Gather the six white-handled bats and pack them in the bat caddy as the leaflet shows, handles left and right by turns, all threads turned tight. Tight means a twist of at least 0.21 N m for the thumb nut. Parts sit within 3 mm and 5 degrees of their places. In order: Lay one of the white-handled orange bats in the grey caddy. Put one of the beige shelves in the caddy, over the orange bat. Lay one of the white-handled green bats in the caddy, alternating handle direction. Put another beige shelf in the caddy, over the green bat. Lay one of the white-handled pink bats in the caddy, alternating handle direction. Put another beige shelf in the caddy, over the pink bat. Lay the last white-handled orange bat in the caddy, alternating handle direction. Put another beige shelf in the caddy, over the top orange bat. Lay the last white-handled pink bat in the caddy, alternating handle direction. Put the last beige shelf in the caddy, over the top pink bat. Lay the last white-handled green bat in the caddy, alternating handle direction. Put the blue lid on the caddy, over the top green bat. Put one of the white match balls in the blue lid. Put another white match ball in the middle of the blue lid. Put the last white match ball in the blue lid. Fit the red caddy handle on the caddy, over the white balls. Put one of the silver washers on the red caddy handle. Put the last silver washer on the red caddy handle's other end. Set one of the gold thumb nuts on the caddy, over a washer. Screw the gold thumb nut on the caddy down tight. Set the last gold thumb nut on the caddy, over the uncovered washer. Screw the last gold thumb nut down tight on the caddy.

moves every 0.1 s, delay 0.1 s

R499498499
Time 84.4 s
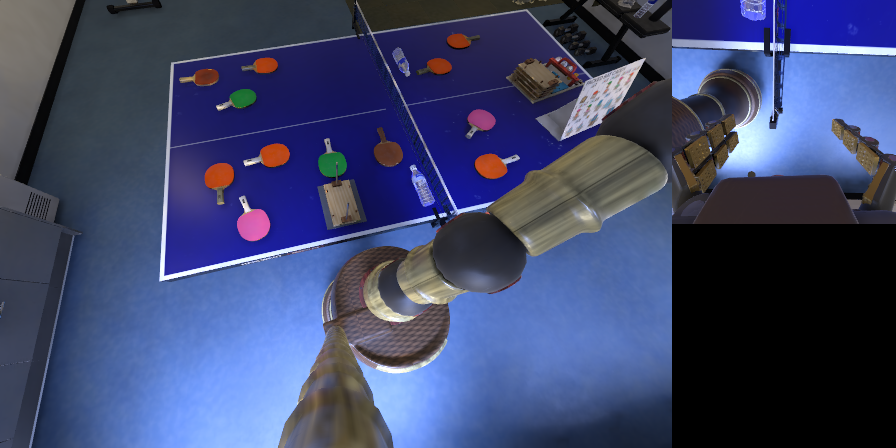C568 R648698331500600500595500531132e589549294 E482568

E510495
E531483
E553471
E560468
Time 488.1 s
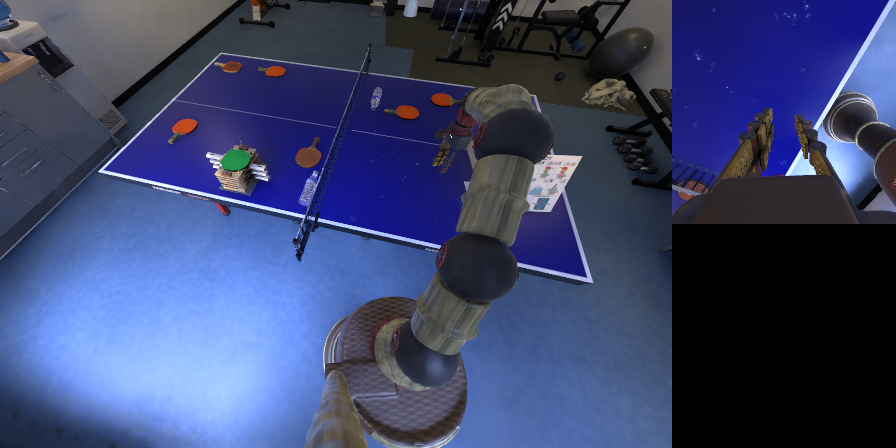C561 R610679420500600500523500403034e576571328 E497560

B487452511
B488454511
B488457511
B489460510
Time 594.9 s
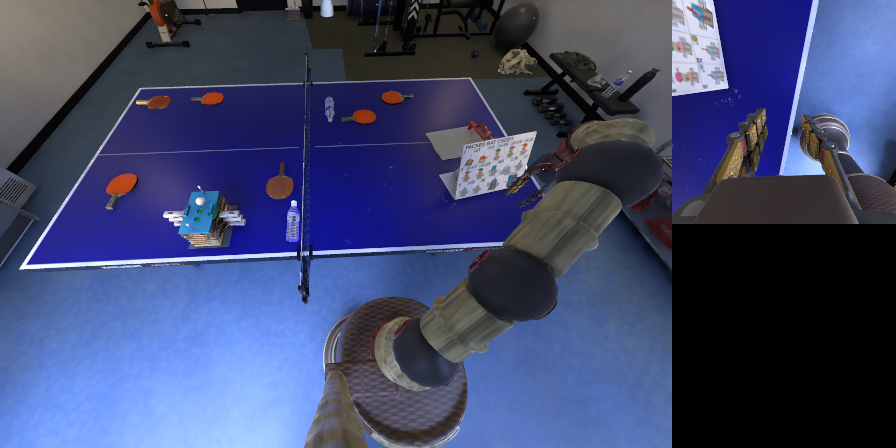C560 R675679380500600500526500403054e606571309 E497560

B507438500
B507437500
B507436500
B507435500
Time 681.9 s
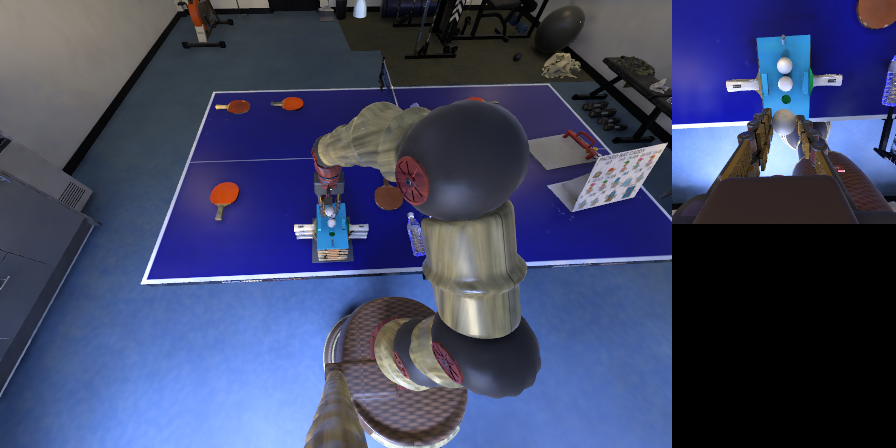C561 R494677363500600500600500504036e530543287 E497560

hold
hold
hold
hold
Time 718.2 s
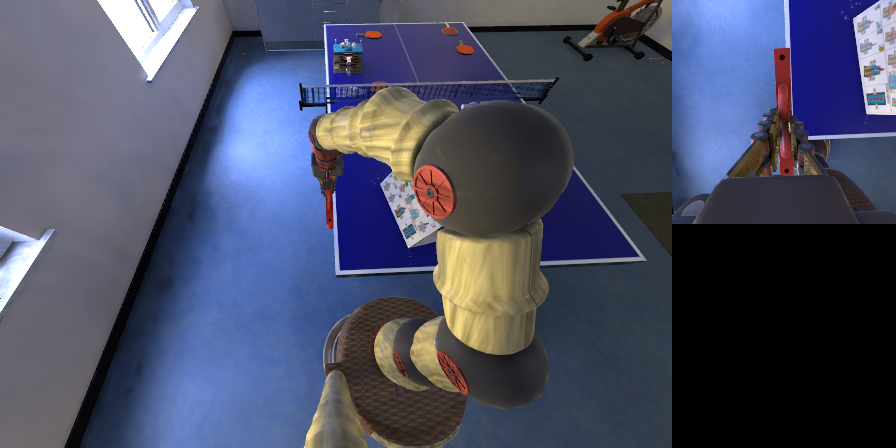C560 R493662375499599516600500505013e532539282 E497560

hold
R502498499
R503498499
R503497498
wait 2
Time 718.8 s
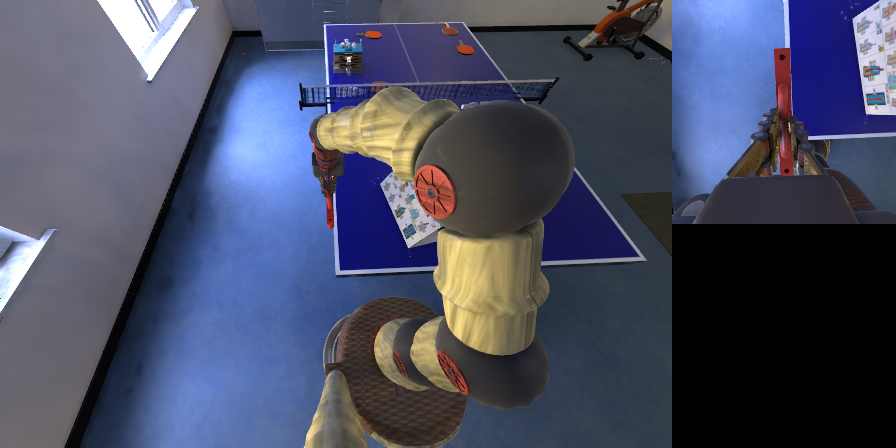C560 R494662375499599516600500505013e533539282 E497560

hold
B500501499
B499505495
B498511489
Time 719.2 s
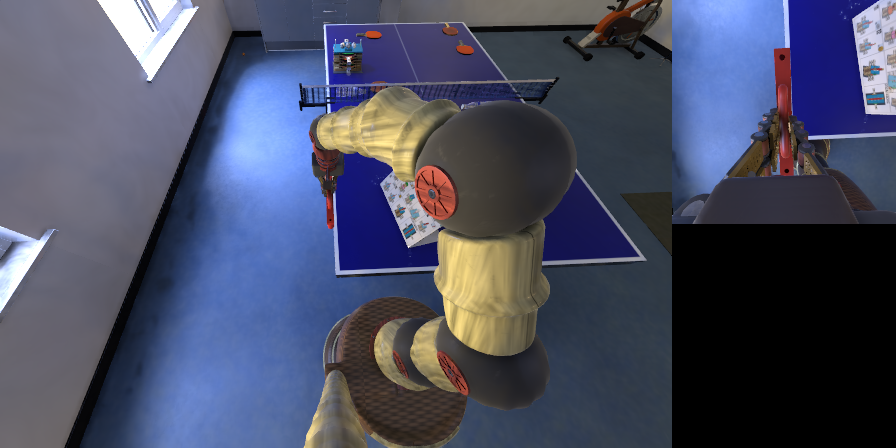C560 R494662375499599516600500505013e532539282 E497560

B498517483
B498523476
B497529470
R501499500 B496535465
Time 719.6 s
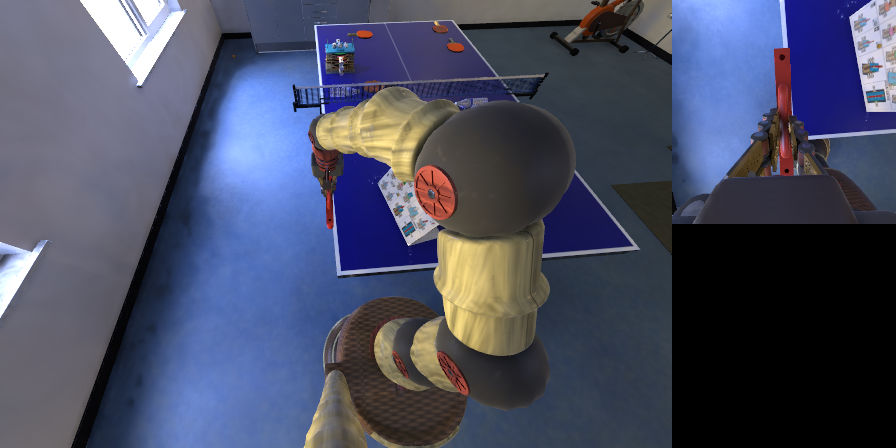C560 R493662375499599516600500505013e531539282 E497560

B495540460
B495544456
B495548452
B495551448
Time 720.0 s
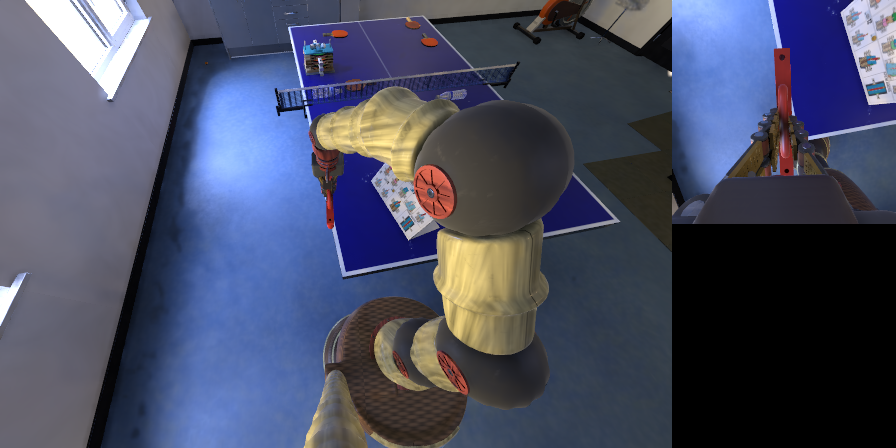C560 R493662375499599516600500505013e532539282 E497560

B495554446
B495556444
B495558443
B495558442
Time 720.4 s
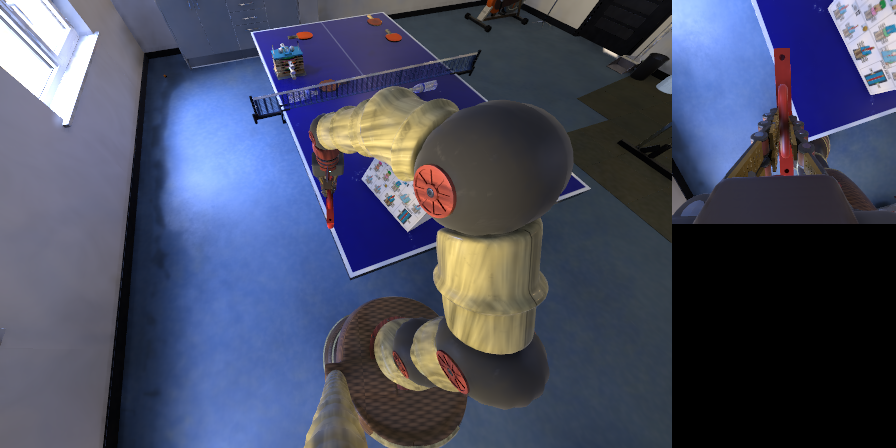C560 R493662376499599516600500505013e532539283 E497560

B495557442
B494556443
B494555445
B495553447
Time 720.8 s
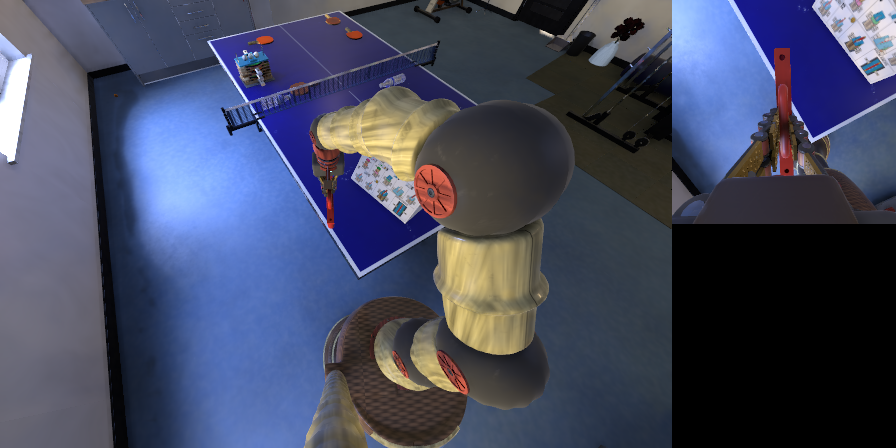C560 R494662376499599516600500505013e533539282 E497560

B496550450
B495546454
B495542458
B496537463
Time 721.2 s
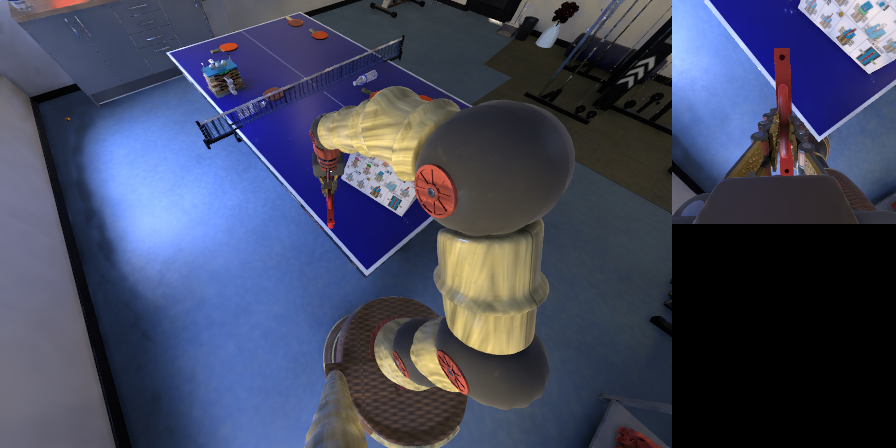C560 R494662376499599516600500505013e533539282 E497560

B497532468
B497526474
B497520480
B498514486
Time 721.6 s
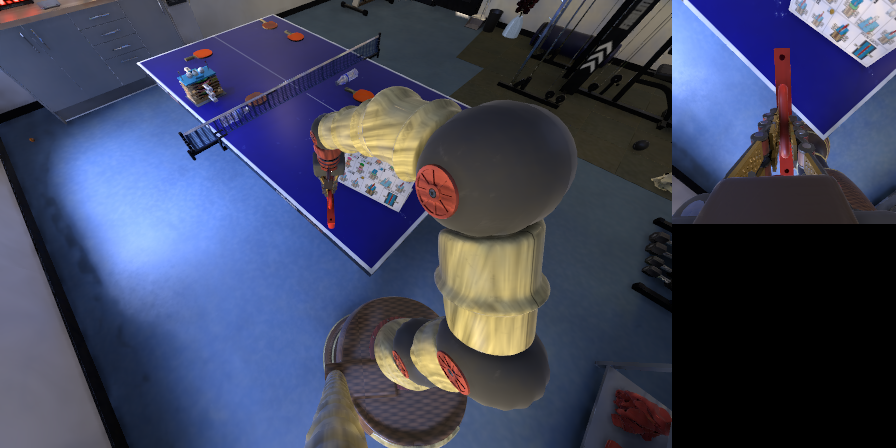C560 R494662376499599516600500505013e534539282 E497560

B499508492
B500504497
B501504499
B503508498
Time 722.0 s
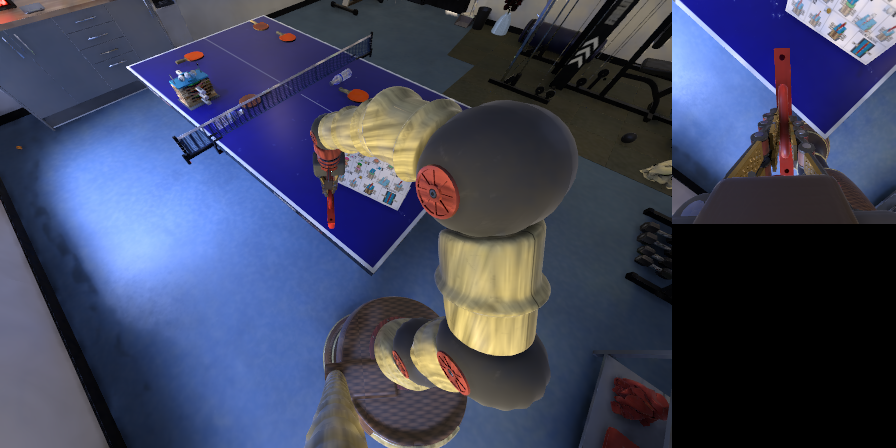C560 R494662376499599516600500505013e533539282 E497560

B504513497
B505518496
B507523495
B508528494
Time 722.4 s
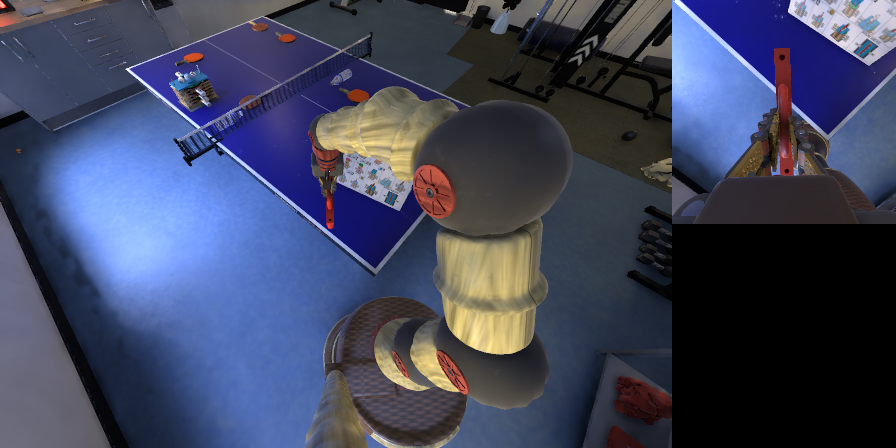C560 R493662376499599516600500505013e531539282 E497560

B509532493
B511536491
B512540490
B513545490
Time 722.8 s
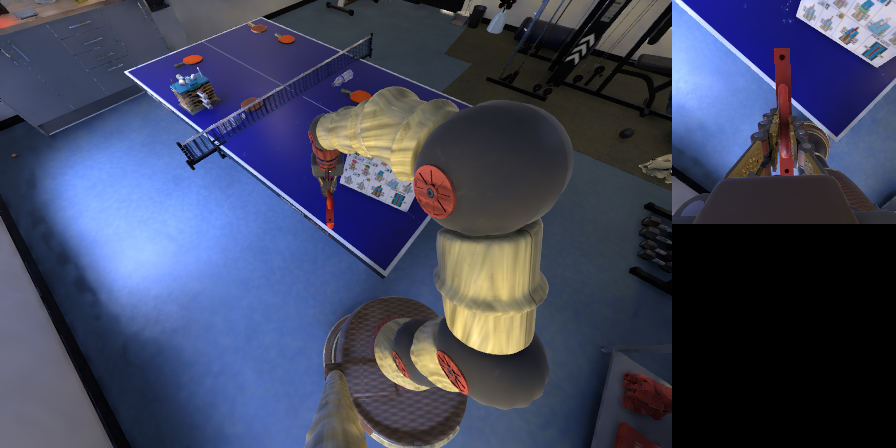C560 R493662376499599516600500505013e532539283 E497560

B514549489
B515552488
B516555487
B517558487
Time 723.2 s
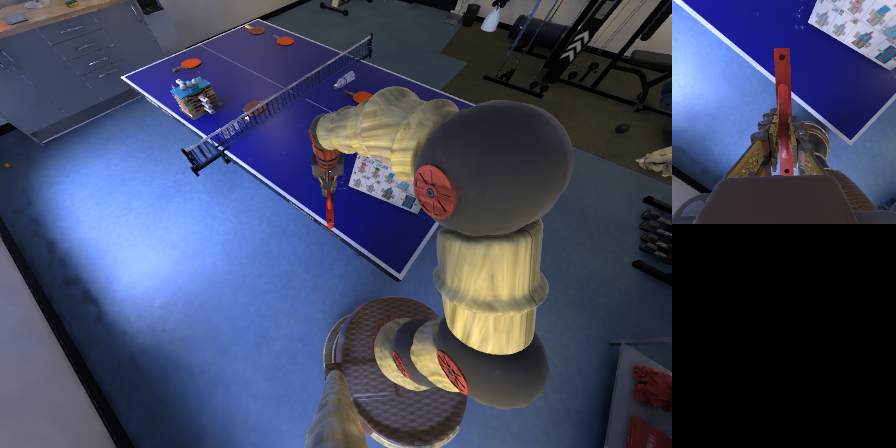C560 R493662376499599516600500505013e532539282 E497560

B518561486
B519563485
B520566485
B520568485
